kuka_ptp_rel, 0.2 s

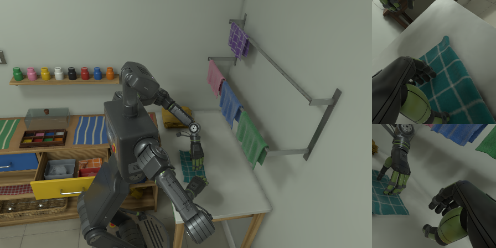R joints 50 78 -117 134 -75 -46 124, 317 -179 271, 53 33 -78, 66 42 62, 30, tips 15 25 124, 21 69 125, 4 69 125, -12 70 122, -28 71 109. L joints 70 31 -101 87 108 -45 -64, 410 36 187, 0 -1 -100, 25 97 -1, 69, tips 15 -5 124, 21 -89 125, 4 -89 125, -12 -90 121, -26 -88 109. Torso joints 471. Base. Camera -253 -949 1383, 40 69 -60, 89 -44 10

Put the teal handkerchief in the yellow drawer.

R: GRIP(29.8)
L: PTP_REL {A1 -0.44, A2 -0.11, A3 0.05, A4 -0.41, A5 -0.05, A6 0.11, A7 -0.40}
L: GRIP(70.2)
